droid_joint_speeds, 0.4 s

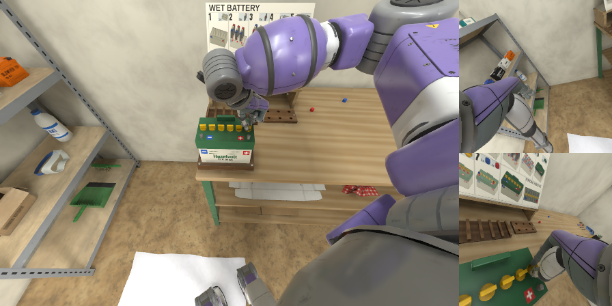R joints 117 50 -107 121 70 -110 149, 422 -257 1020, 0 0 -100, 18 -98 0, 0, tips 11 37 124, 17 54 125, 7 45 62, -10 43 56. L joints 4 54 50 134 69 -99 15, 331 398 1093, 0 0 -100, -100 0 0, 96, tips 15 12 123, 21 -106 124, 4 -106 125, -13 -107 122. Torso joints 484. Base. Head -27 53. Camera 124 -34 1366, 53 -28 -80, -46 -89 0

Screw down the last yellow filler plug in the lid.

[0.26, 0.11, -0.22, 0.23, -0.17, 0.23, -0.39, 0.99, -0.022, -0.037, 0.011, -0.003, 0.031, 0.011, 0.000, 0.000, 0.000, 0.000, 0.000, 0.000, 0.02, 0.01, 0.03, 0.01, 0.03, -0.02, 0.01, 0.00, 0.000, 0.000, 0.000, 0.000, 0.000, 0.000, 0.000, 0.000, 0.000, 0.000, 0.000, 0.000, -0.007, 0.000, 0.000, 0.000, 0.00, 0.00]
